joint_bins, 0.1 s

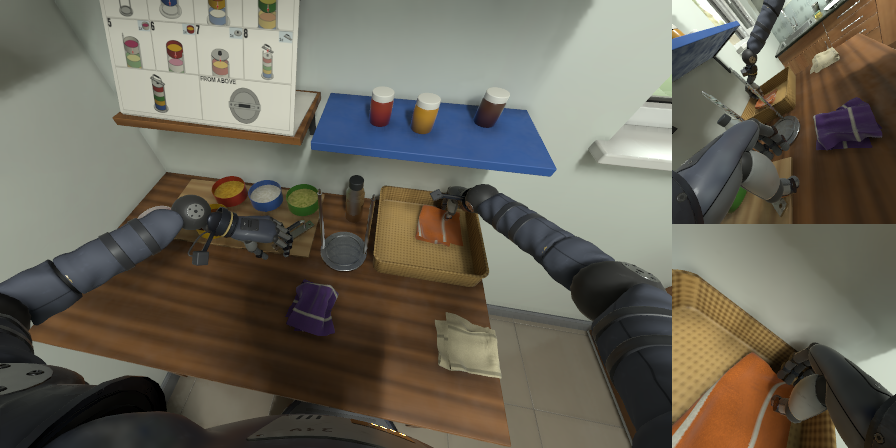R joints 59 28 -76 48 44 -35 39, 728 -268 46, 7 0 -100, 100 -3 7, 24, tips 15 27 124, 21 67 125, 4 66 125, -13 66 122, -28 69 109. L joints 25 59 -44 102 98 -51 -58, 458 218 112, 6 -17 -98, -29 94 -18, 40, tips 15 -20 125, 21 -75 125, 4 -75 125, -13 -75 122, -28 -77 109. Torso joints 793. Base. Head 8 52. Camera 125 11 697, 61 9 -79, 14 -99 0

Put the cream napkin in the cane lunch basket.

128 134 129 141 120 124 136 75 128 127 128 128 129 128 128 129 128 128 129 128 128 129 128 128 128 128 128 128 128 128 107 128 128 128 128 128 128 128 128 128 128 128 128 128 128 128 128 128 128 128 128 128
